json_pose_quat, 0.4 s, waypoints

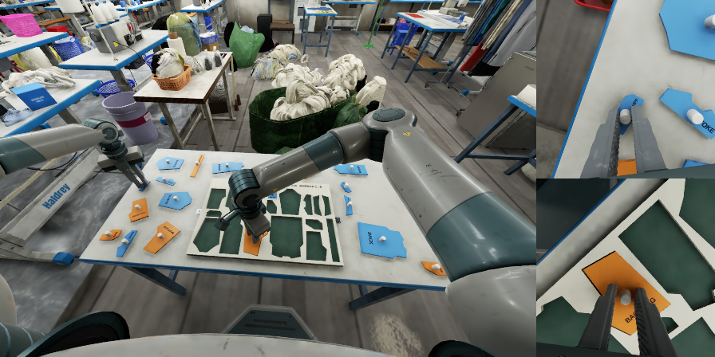R 396 75 29, 0 0 -100, 77 64 0, 24. L 596 568 21, 0 0 -100, 50 -87 0, 16. Base. Head 4 49. Camera 134 8 625, 66 4 -75, 7 -100 0
{"right": {"position": [0.396, 0.075, 0.029], "rotation": [0.002, 0.424, 0.906, -0.001], "gripper": 0.024}, "left": {"position": [0.596, 0.568, 0.021], "rotation": [0.000, 0.966, 0.259, 0.001], "gripper": 0.016}, "base": [0.000, 0.000, 0.000], "head": [0.067, 0.850]}

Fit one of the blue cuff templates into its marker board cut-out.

{"right": {"position": [0.396, 0.074, 0.037], "rotation": [0.002, 0.426, 0.905, -0.001]}, "left": {"position": [0.596, 0.569, 0.030], "gripper": 0.000}, "head": [0.065, 0.850]}
